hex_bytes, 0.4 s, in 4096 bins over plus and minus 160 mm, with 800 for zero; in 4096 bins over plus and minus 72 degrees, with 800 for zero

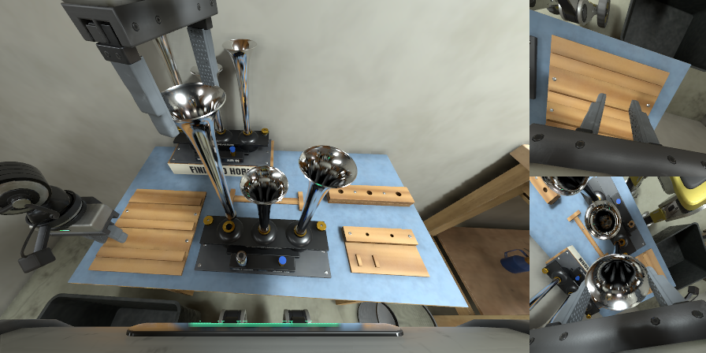R -89 112 201, 1 100 1, -37 1 -93, 79. L -364 420 148, 0 100 0, -100 0 -2, 36. Base. Head 0 52. Camera 518, 0 78 62, 100 0 0

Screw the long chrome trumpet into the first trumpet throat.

7C987983A7F78067B5556800800800800800800AC9800800800800800
